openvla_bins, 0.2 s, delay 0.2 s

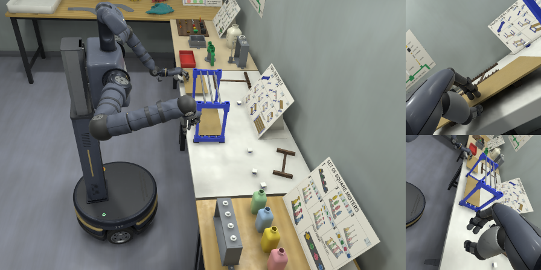R -70 -23 1415, -7 77 63, 18 -62 77, 19, tips 15 30 124, 24 64 125, 6 64 126, -10 40 66, -21 39 60. L -118 -377 2330, 65 53 55, -75 56 34, 15, tips 15 -30 124, 24 -58 125, 7 -61 125, -10 -40 66, -22 -39 60. Base. Camera 1222, 8 -77 -63

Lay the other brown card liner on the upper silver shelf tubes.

128 128 128 128 128 128 53 128 128 128 128 128 128 128 128 128 128 128 128 128 128 128 128 127 127 130 131 125 0 128 126 127 128 129 127 128 129 128 128 128 127 128 128 127 128 128 128
